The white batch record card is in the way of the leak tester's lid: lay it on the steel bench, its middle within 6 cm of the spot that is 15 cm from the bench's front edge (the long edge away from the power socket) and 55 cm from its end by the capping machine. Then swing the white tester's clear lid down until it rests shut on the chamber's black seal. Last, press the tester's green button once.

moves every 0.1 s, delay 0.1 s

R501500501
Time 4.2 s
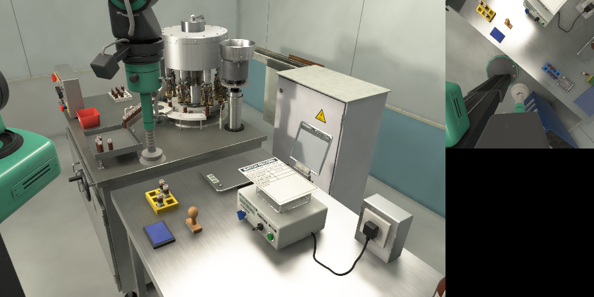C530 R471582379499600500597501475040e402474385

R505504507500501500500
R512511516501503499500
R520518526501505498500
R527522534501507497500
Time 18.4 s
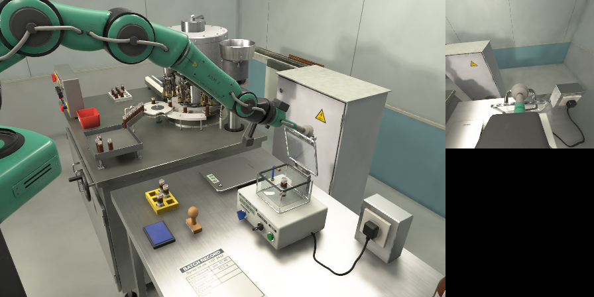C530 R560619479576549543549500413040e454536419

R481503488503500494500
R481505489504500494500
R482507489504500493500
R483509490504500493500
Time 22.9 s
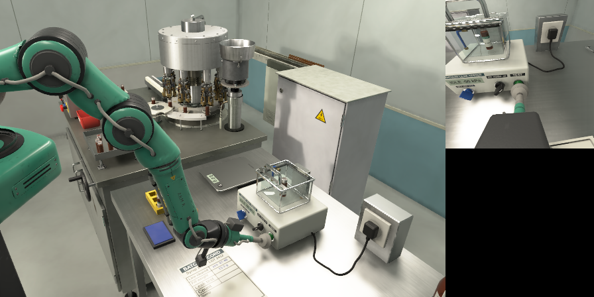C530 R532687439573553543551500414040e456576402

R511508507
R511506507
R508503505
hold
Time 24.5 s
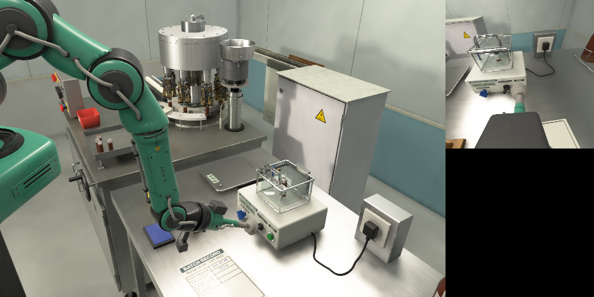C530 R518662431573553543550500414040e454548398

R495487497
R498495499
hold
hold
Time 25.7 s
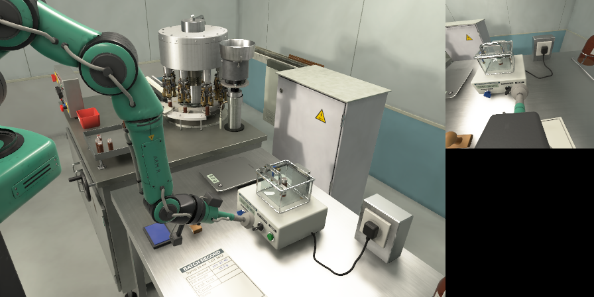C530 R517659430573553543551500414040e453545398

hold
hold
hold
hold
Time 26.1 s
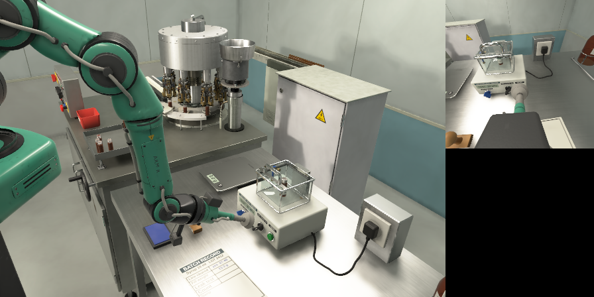C530 R517659430573553543551500414040e453545398

hold
hold
hold
hold
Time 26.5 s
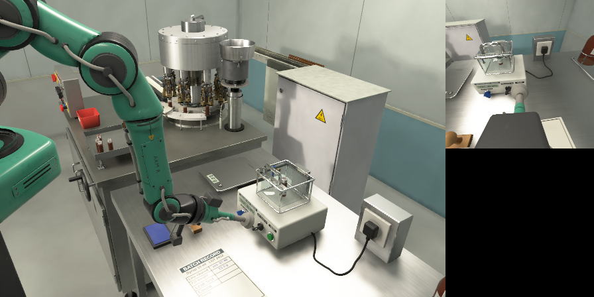C530 R517659430573553543551500414040e453545398

hold
hold
hold
hold
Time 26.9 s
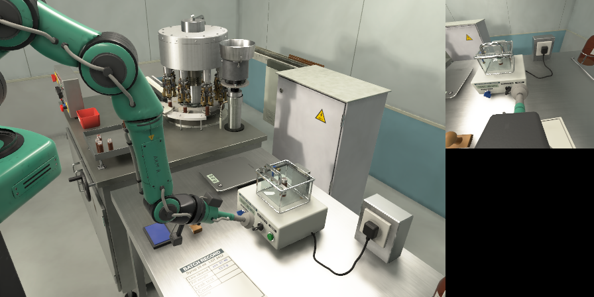C530 R517659430573553543551500414040e453545398

done
